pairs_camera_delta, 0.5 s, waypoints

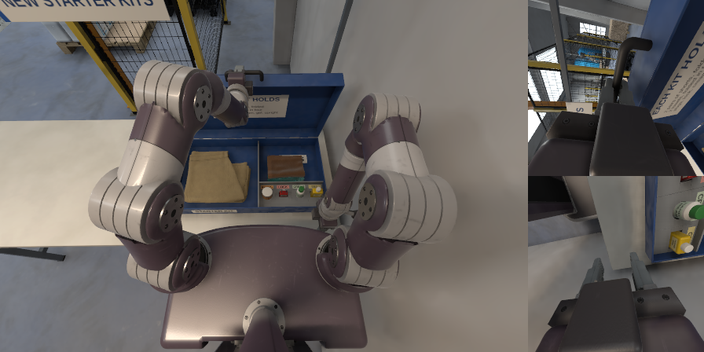R 209 173 791, 0 48 88, -1 -88 48, 50. L -81 -349 709, 0 -81 59, -1 59 81, 14. Base. Head 0 62. Camera 1747, 0 -47 -88

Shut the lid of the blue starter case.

R: position x=+0 y=+0 z=+0 rotation rx=+0.1 ry=+0.1 rz=+0.0 | L: position x=-1 y=+20 z=-7 rotation rx=-0.4 ry=+0.4 rz=-0.2 grip=-4 | base forward=+0 left=+0 turn_left=+0.0
